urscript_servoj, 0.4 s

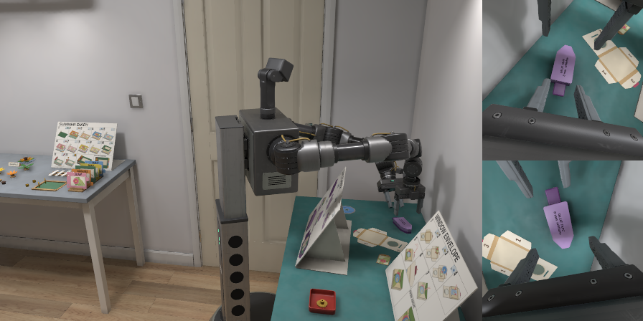R joints 96 12 -115 67 -69 14 60, 624 -167 90, 0 0 -100, 100 -5 0, 90. L joints 73 4 -79 48 -58 16 39, 629 -66 71, -3 -70 -71, -100 4 0, 44. Torso joints 733. Base. Camera -317 -1623 942, 14 93 -35, 99 -16 -3
servoj([1.6745, 0.2098, -2.0126, 1.1770, -1.2123, 0.2490, 1.0440]) # right
rq_move(46) # right
servoj([1.2693, 0.0746, -1.3703, 0.8443, -1.0129, 0.2804, 0.6747]) # left
rq_move(153) # left
set_torso([0.733])
set_base([0.000, 0.000, 0.0000])

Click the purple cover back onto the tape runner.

servoj([1.7391, 0.2573, -2.0027, 1.2194, -1.2567, 0.2855, 1.0252]) # right
servoj([1.3282, 0.1600, -1.3034, 0.9805, -1.1015, 0.2650, 0.7423]) # left
rq_move(70) # left
